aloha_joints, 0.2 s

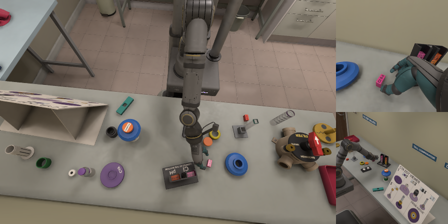R joints 9 24 11 115 106 15 -77, 554 97 40, 12 56 -82, 98 -22 0, 27, tips 13 12 105, 13 67 106, 5 37 62. Torso joints 499. Base. Camera 645 -67 680, -42 -2 -91, -10 99 3
[0.166, 0.411, 0.197, 2.016, 1.849, 0.267, -1.338, 0.34, 0.013, 0.012, 0.105, 0.013, 0.067, 0.106, 0.005, 0.037, 0.062, 0.499, 0.000, 0.000, 0.000]

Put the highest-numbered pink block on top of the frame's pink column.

[0.081, 0.466, 0.156, 1.995, 2.052, 0.261, -1.509, 0.34, 0.013, 0.012, 0.105, 0.013, 0.067, 0.106, 0.005, 0.037, 0.062, 0.499, 0.000, 0.000, 0.000]
